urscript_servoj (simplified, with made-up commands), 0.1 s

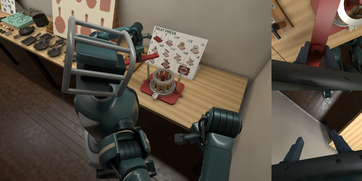R joints 156 70 -116 122 -52 109 -127, 288 -299 357, 1 1 -100, 0 100 1, 69. L joints 101 94 -77 131 -75 108 38, 280 377 239, 1 0 -100, -1 -100 0, 34. Torso joints 369. Base. Camera 78 -414 896, 12 63 -77, 96 -28 -8
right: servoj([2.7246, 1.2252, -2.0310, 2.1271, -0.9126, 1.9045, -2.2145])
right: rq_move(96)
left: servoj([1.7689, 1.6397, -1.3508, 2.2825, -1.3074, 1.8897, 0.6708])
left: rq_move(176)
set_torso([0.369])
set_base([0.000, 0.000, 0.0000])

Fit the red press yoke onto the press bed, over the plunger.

right: servoj([2.7260, 1.2290, -2.0307, 2.1295, -0.9128, 1.9057, -2.2143])
left: servoj([1.7582, 1.5266, -1.3234, 2.2873, -1.2764, 1.8848, 0.4610])
left: rq_move(255)
set_base([0.000, 0.000, 0.0003])
